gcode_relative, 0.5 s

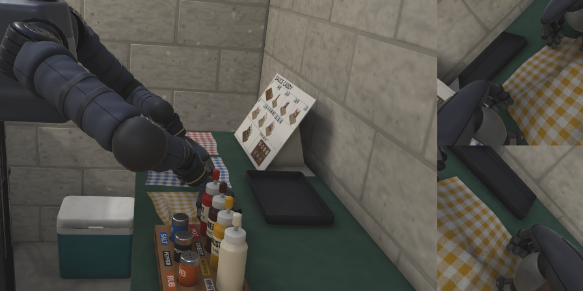R 489 -144 19, 5 -3 -100, 98 17 4, 48, tips 15 15 124, 21 78 125, 4 78 125, -12 79 122, -28 81 109. L 448 52 39, 2 -4 -100, -97 23 -3, 47, tips 15 -16 124, 21 -78 125, 4 -78 125, -13 -79 122, -27 -81 109. Base. Camera 300 -1231 605, 15 93 -33, 99 -13 9

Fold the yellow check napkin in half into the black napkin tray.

T1 G91 G1 X0.3 Y-0.6 Z-4.4 A0.2 B-0.4 C0.0 S48.2
T2 G91 G1 X0.0 Y0.0 Z0.0 A0.0 B0.0 C0.0 S48.0
